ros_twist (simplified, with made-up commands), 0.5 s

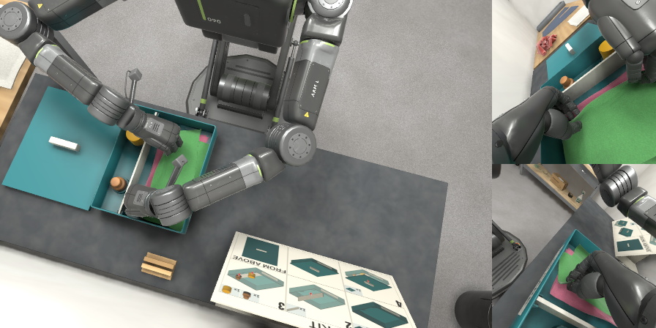R 393 -95 26, 0 0 -100, 1 100 0, 0, tips 14 41 125, 23 52 126, 3 50 126, -13 47 122, -27 49 109. L 568 -96 24, 0 0 -100, 1 100 0, 10, tips 15 -35 125, 21 -60 126, 4 -59 125, -12 -59 122, -28 -62 109. Base. Camera 649 187 982, -25 -6 -97, -26 96 0

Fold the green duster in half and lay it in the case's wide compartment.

right_twist: {linear: {x: 0.000, y: 0.000, z: 0.000}, angular: {x: 0.00, y: 0.00, z: 0.00}}
right_gripper: {position: 0.000}
right_thumb: {thumb_x: 0.000, thumb_y: 0.000, thumb_z: 0.000}
right_index: {index_x: 0.000, index_y: 0.000, index_z: 0.000}
right_middle: {middle_x: 0.000, middle_y: 0.000, middle_z: 0.000}
right_ring: {ring_x: 0.000, ring_y: 0.000, ring_z: 0.000}
right_little: {little_x: 0.000, little_y: 0.000, little_z: 0.000}
left_twist: {linear: {x: 0.001, y: -0.001, z: -0.001}, angular: {x: 0.00, y: 0.00, z: 0.00}}
left_gripper: {position: 0.000}
left_thumb: {thumb_x: 0.000, thumb_y: -0.016, thumb_z: 0.000}
left_index: {index_x: 0.000, index_y: 0.020, index_z: -0.001}
left_middle: {middle_x: 0.000, middle_y: 0.015, middle_z: 0.001}
left_ring: {ring_x: 0.000, ring_y: 0.014, ring_z: 0.000}
left_little: {little_x: 0.001, little_y: 0.018, little_z: 0.000}
cmd_vel: {linear: {x: 0.000, y: 0.000}, angular: {z: 0.000}}
